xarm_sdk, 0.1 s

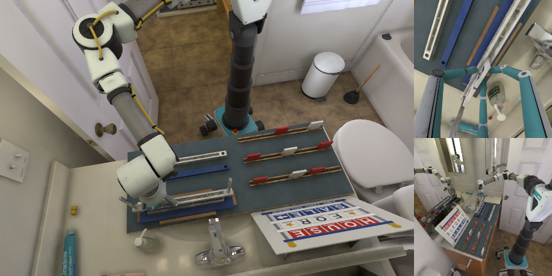R 502 -603 168, -3 1 -100, 96 -28 -3, 26, tips 0 -20 199, 16 10 199, -16 10 199. Base. Camera 737 -507 945, -45 16 -88, 42 90 -5
arm.set_servo_cartesian([502.1, -602.8, 167.6, -178.3, 0.0, 73.5])
arm.set_gripper_position(126)
arm.move_thumb(0.0, -19.8, 199.3)
arm.move_index(16.4, 10.2, 199.4)
arm.move_middle(-16.2, 10.0, 199.0)
base.move(0.0, 0.0, 0.0)

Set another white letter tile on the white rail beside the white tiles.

arm.set_servo_cartesian([504.5, -603.9, 183.8, -178.3, 0.1, 73.6])
arm.set_gripper_position(131)
arm.move_thumb(0.0, -20.0, 199.3)
arm.move_index(17.0, 10.3, 199.7)
arm.move_middle(-16.9, 10.2, 199.2)
base.move(0.1, 0.1, 0.0)
